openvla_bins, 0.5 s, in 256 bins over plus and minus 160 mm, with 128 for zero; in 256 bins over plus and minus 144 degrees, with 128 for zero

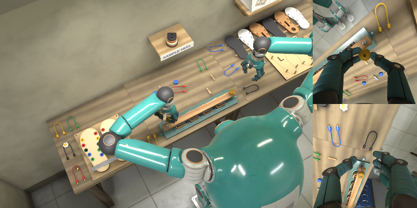R 474 -151 1556, 6 46 88, 73 58 -36, 38, tips 0 -28 146, 12 27 147, -12 27 147. L 52 70 1486, 6 46 88, -98 -16 15, 20, tips 0 20 145, 12 -17 146, -12 -17 146. Base. Camera 1475, -6 -47 -88

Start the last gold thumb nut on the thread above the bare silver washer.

128 128 128 128 128 128 76 128 128 128 128 128 128 128 128 128 127 141 132 128 128 128 10 128 128 128 128 128 128 128 128 128 128 128 128
